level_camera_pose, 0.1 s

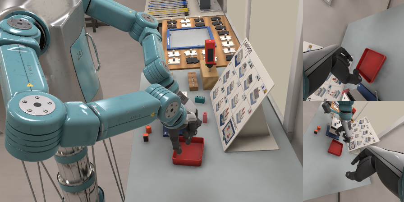R 37 580 735, 0 100 0, 59 0 81, 17, tips 15 24 124, 15 69 125, 7 44 74. L 57 683 972, 0 97 24, -86 -12 49, 19, tips 17 -24 107, 16 -73 108, 7 -44 74. Base. Camera 1599, -4 51 86, 100 9 0
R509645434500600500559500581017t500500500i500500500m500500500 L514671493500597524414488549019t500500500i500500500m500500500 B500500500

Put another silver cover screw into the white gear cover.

R509645434500600500559500581018 L511674498500596528407490535009t501494500i501511500
